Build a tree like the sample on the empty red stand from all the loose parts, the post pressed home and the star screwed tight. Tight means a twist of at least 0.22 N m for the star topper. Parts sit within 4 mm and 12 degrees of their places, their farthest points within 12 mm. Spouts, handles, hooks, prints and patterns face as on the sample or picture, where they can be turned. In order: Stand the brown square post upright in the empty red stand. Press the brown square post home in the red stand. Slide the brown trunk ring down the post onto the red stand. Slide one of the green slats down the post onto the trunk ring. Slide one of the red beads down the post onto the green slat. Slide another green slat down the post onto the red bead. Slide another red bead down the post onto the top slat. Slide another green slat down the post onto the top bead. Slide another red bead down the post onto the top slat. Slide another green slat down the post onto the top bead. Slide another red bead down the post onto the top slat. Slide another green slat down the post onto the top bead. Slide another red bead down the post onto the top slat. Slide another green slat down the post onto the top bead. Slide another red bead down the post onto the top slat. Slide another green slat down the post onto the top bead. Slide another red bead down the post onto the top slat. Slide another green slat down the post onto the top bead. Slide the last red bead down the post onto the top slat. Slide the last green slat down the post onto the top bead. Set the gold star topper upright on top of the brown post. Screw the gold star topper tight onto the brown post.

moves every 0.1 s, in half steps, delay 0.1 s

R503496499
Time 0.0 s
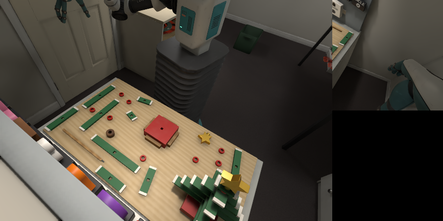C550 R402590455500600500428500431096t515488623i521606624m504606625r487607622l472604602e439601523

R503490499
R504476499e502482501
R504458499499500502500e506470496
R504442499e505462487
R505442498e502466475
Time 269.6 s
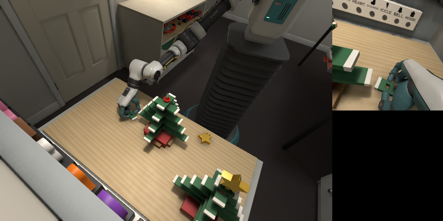C550 R475656367523594473425500434012t518527607i518565608m507543567r491540559l479539554e538604455

R504406508503498499500
R511388506503496497500m500500497l500501498
R522386504506496496500m500501498r499501499
R531382496506494496500
R540386489504492495500
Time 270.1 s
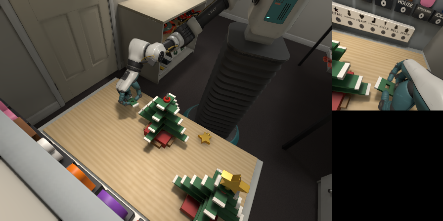C550 R478631368526594478427504432013t518527607i518565608m507544563r490542557l478541551e531599460

R547390481502490494500m500501499r500501499l500501499
R549394477501490496500
R553396472501488496500
R558400468499486496500
R565406462499484497500
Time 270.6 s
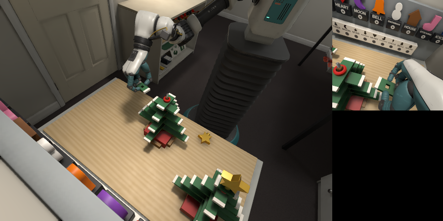C550 R491604362531593481434507425013t518527607i518565608m506545562r490542556l478542551e530594452

R571416457498484499500
R577438451495484502500
R580464450494486506500
R570494459494488506500
R551512471494492506500
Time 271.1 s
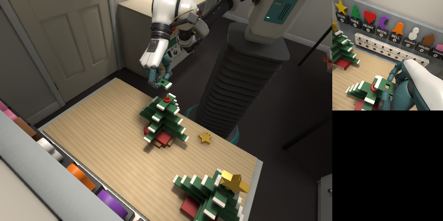C550 R509592351530593482444502417013t518527607i518565608m506545562r490542556l478542551e539595437

R524516487
hold
hold
hold
R504496501
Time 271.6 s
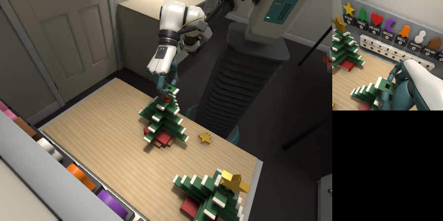C550 R512595349529594480445500416013t518527607i518565608m506545562r490542556l478542551e542597437

R501500498
R496510492503498499500
R495520490
R498522495503498499500
R500522500
R504524501
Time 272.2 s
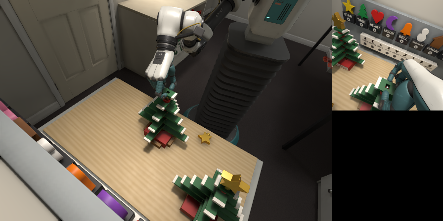C550 R510599347531594483446502416013t518527607i518565608m506545562r490542556l478542551e542597436

R504520501
R504510501
hold
hold
hold
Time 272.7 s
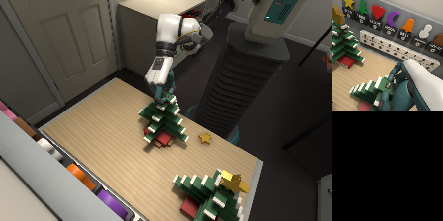C550 R510603347531594483446502416013t518527607i518565608m506545562r490542556l478542551e543599437

Rt500506497i501493497
Rt501500500i500499500
Rt500498500i500502500
Rt499495501i499504500
Rt498490501i498512499m500499503r500499502l500499501
Rt498492500m500499506r500498506l501498505
Ri499506500r500499505l500499504
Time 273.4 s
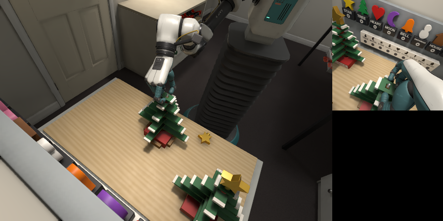C550 R511603347531594483446502416025t517519608i517574608m506544564r490542557l478541551e543599437

Rt500500499i500501500m500500506l501498504
R501496503m500500506r500500502l500499504
R501494503r500500502l501499504
R493486508r500500502
R482472515m500500501r500500502
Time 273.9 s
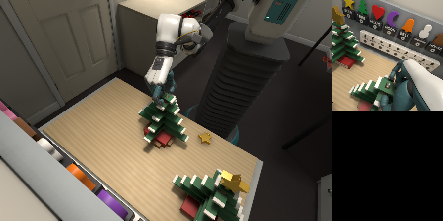C550 R510603347531594483446502416028t517517607i516577608m506544573r490541563l479539559e542598437

R475462523502498501500r500500502
R479456524503492503500r500500502
R495460519507484505500
R521466512510474508500r500499501
R545476505512466509500
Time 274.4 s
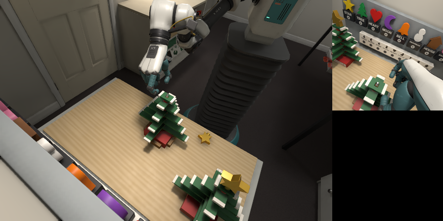C550 R506594352530595488453504412028t517518607i516577608m506544574r490541566l479539559e537592437

R559484502512462509500
R563494502512462509500
R564504500510462508500
R563512497508462507500
R564520493506460506500
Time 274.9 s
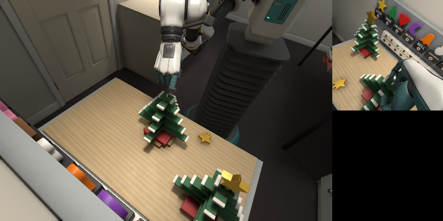C550 R520593353523597506483510402028t517518607i516577608m506544574r490540566l479539559e544593429

R561530490504460506500
R559540489501460504500
R556548486498460506500
R552554485496462505500
R550562484494462504500
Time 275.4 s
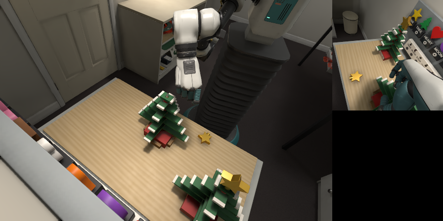C550 R534604351514598514518511402028t517518607i516577608m506544574r490540566l479539559e554597425

R547568483492462505500
R547574481490460505500
R547576481490462505500
R547578483490462505500
R546580485490462505500
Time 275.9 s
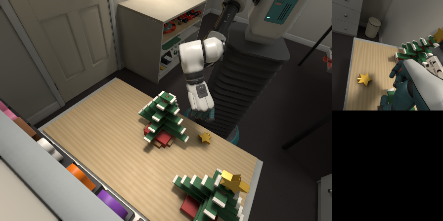C550 R546623346506599510549506413028t517518607i516577608m506544574r490540566l479539559e563603426

R545578487488462504500
R544576490488464504500
R536566494490468505500
R527550497492474505500
R517528500495484502500
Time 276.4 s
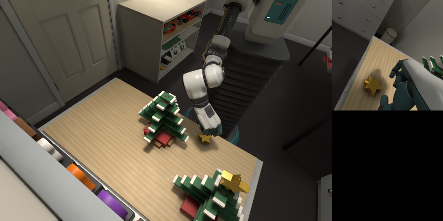C550 R555642342501600502574501432028t517518607i516577608m506544574r490540566l479539559e570606425

R508510501
hold
hold
hold
hold
R511514504
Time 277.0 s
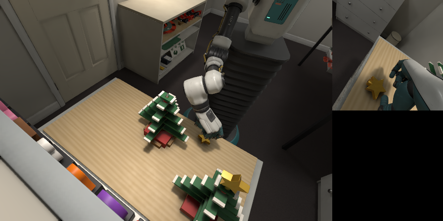C550 R557645342500600500577500436028t517518607i516577608m506544574r490540566l479539559e570606425

R518534509497500501500
R520550509
R517552506
R511544504
R505532504
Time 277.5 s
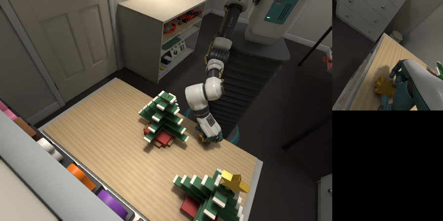C550 R560656343500600500577500436028t517518607i516577608m506544574r490540566l479539559e573609428

R501514503
hold
R502496501
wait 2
Rt500505500i500495500
hold
Ri501495500
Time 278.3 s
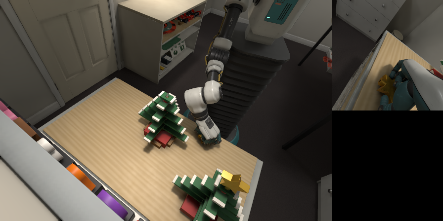C550 R560659343500600499577500436024t517520607i516574608m506544574r490540566l479539559e574609428

Ri501495500
Rt500501500i500495500
Rt500498500i500495500
Ri500499500
Rt500503499i500497499m500500499r500500499
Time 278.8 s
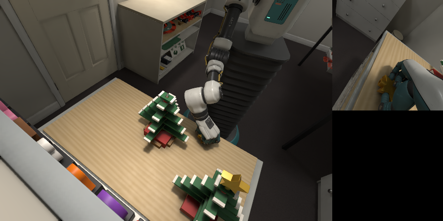C550 R560659343500600499577500436019t517521607i517567608m506544574r490540566l479539559e574609428

Rt501506498i501496498m500500497r500500497l500500498
Rt501507498i501495498l501500497
Ri501494498m500500497r500500497
R502494501t500505499m500500497r500500497l501501497
R502486501i501493497m500500497r500500497
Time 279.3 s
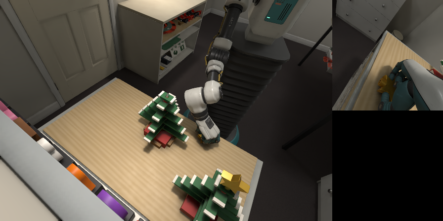C550 R560659343500600499577500436016t517524606i517567608m507544570r490540562l479539556e574609428

R502472501m500500497r500500497l500500498
R497458501495500502500m500500497r500500497l500500498
R491448501484498509500m500500497l500500498
R483446505476496515500m500500497r500501498l500501498
R476446506470496519500m500500497
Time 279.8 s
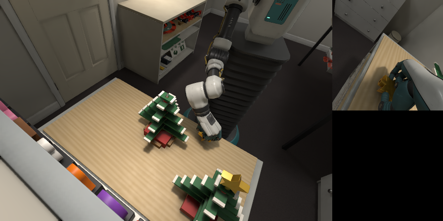C550 R558650343496600492577498436016t517524607i517567608m507544565r491540558l479539553e573611432

R471450509467496520500
R469452508465496519500t499504498m500501499r499501499l500501499
R467450509465496521500
R467448509465496521500
R466448513467496522500r500502499l500501500
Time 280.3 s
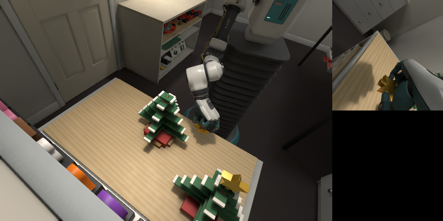C550 R550638344480591463580493440016t517525607i517567608m507545563r490541557l478541551e570617443

R467446516467496522500
R469444516467496522500
R470440519467498522500
R469436521467498522500
R467430522466498524500
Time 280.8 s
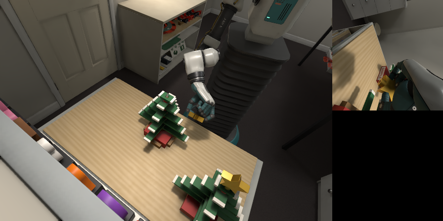C550 R540624347466571438583492445016t517525607i517567608m507545563r490543556l478542551e562619457

R466424524468498525500
R466418524468498525500
R465414519468498525500
R465414515468498525500
R460418505470500525500
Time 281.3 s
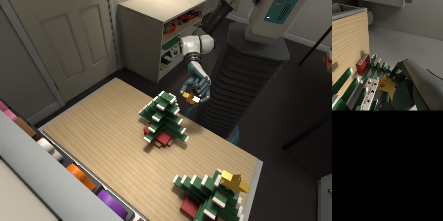C550 R530603351455542421585494448016t517525607i517567608m507545563r490543556l478542551e547614471

R451426493469502527500
R445442482469506527500
R436458477470508525500
R438476478473508522500
R449494484481508519500
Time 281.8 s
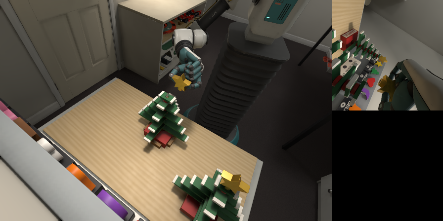C550 R516587348447509416584499446016t517525607i517567608m507545563r490543556l478542551e540609472

R467504492488506510500t500505498
R486502497t499504498
hold
hold
Rt500504498
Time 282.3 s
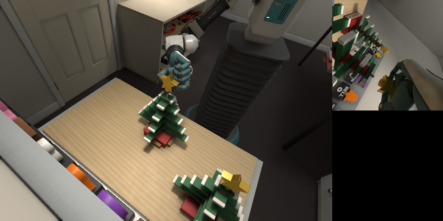C550 R509587346444500417583500444016t517525607i517567608m507545563r490543556l478542551e539609472

hold
hold
R504496499
hold
hold
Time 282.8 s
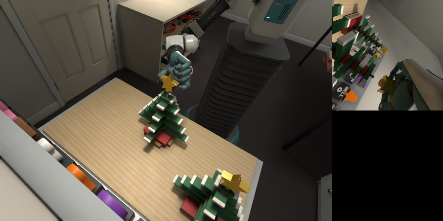C550 R509587346444500417583500444016t517525607i517567608m507545563r490543556l478542551e540609472

hold
R504500501506500496500
R502506501511500493500
R502512501512500491500
R502518501511502493500
R504516501
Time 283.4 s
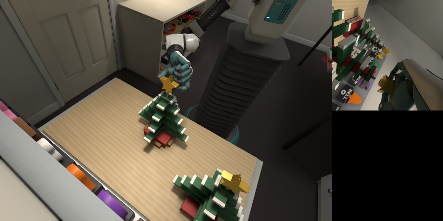C550 R509590346444508418583500444016t517525607i517567608m507545563r490543556l478542551e540609471

R504510499503500499500
R502506501
R502506501
R502510501t500505497i501492497
R502506501t500504498i501493498
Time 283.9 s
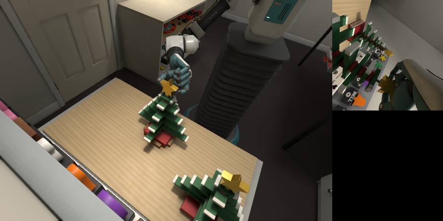C550 R509593346444510418582500443016t516525607i517567608m507545563r490543556l478542551e541609471

hold
R504498501
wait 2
Ri501495498
Rt500501499i500498499
Rt500499500i500501500
Rt500496500i500503500
Rt499494501i499505500
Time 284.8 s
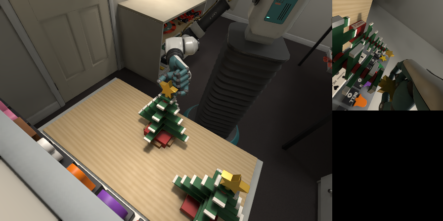C550 R509594346444510418582500443018t516524607i517568608m507545563r490543556l478542551e541610471

Rt498490501i499510499m500499505r500498504l501498502
Rt499495499i499508499m500499506r500499504l500499503
Rt501499499i500504499m500500506r500498507l500498505
Rt501501499m500500506l500499504
R504496501m500499505r500499505l500500502
